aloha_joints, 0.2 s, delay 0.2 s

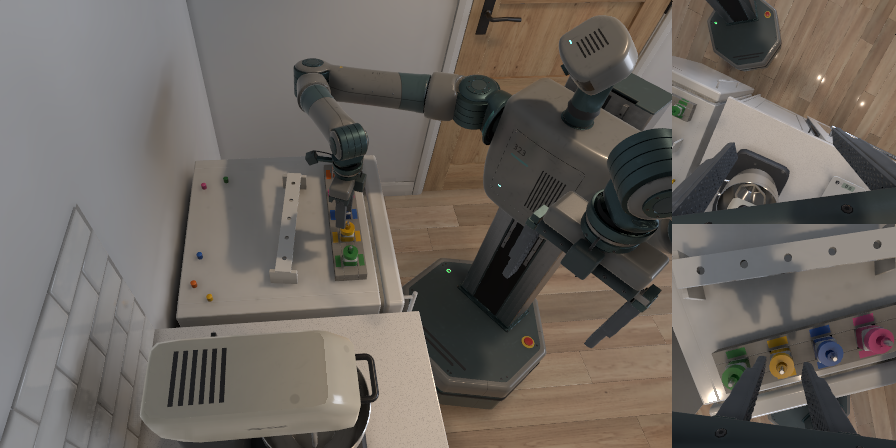R joints 82 58 -70 130 -85 103 129, 458 -286 968, -1 0 -100, -85 -53 1, 48. L joints 146 32 -114 79 -46 108 -136, 538 235 1351, 0 0 -100, 0 100 0, 128. Torso joints 663. Base. Camera 993 278 1940, -41 -45 -79, -77 64 3
[2.553, 0.550, -1.986, 1.381, -0.802, 1.880, -2.365, 1.00, 1.425, 1.013, -1.225, 2.268, -1.484, 1.791, 2.259, 0.38, 0.663, 0.000, 0.000, 0.000]

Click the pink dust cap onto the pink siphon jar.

[2.550, 0.557, -1.988, 1.398, -0.804, 1.868, -2.359, 1.00, 1.398, 1.131, -1.192, 2.102, -1.525, 1.801, 1.251, 0.30, 0.668, 0.000, 0.000, 0.000]
